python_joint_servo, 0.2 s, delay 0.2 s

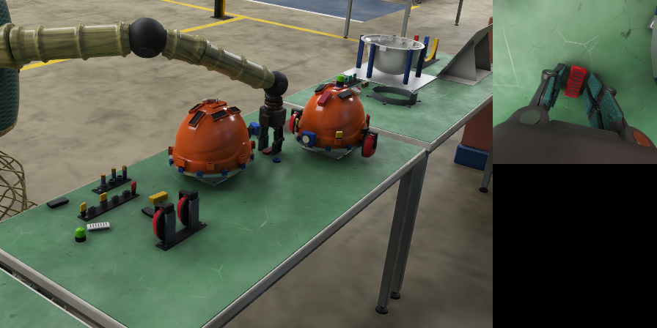R joints 101 19 35 46 -43 -65 -25, 1006 -314 23, 0 0 -100, 58 -81 -1, 42. Torso joints 586. Base. Camera 242 -2090 875, 32 84 -43, 94 -33 5
arm.servo_j([1.760, 0.333, 0.611, 0.806, -0.743, -1.128, -0.441])
arm.gripper.move(0.042)
torso.move(0.586)
base.move(0.000, 0.000, 0.000)

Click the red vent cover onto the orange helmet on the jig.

arm.servo_j([1.759, 0.332, 0.611, 0.802, -0.741, -1.130, -0.444])
arm.gripper.move(0.000)
